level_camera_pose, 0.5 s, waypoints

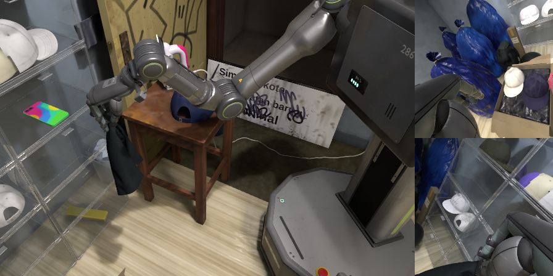R -280 602 676, -14 99 2, -99 -14 -5, 0, tips 18 45 149, 26 59 149, 5 55 148, -15 57 145, -32 60 130. L 123 647 86, 0 100 0, 96 0 28, 114, tips 18 13 147, 25 -124 148, 5 -125 149, -15 -125 145, -33 -123 122. Camera 1375, 0 69 72, 100 -1 0
R430651419486599502401486495000t500500500i500500500m500500500r500500500l500500500 L531662271500600500596500528114t500500500i500500500m500500500r500500500l500500500

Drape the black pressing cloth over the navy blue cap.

R440626441494600500409494459000t505544479i496478490m501491496
